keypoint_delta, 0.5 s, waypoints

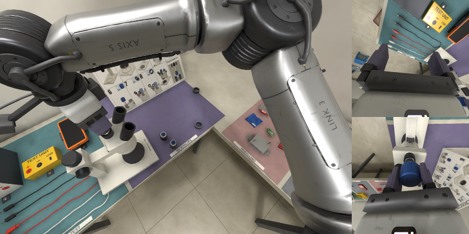R -188 279 162, 0 100 0, -75 0 66, 43. L -542 321 13, 0 100 0, 52 0 85, 94. Base. Camera 575, 0 85 52, 100 0 0

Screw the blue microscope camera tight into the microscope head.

R500505498494501505508501492 L500500500501499501500499501 B500500500
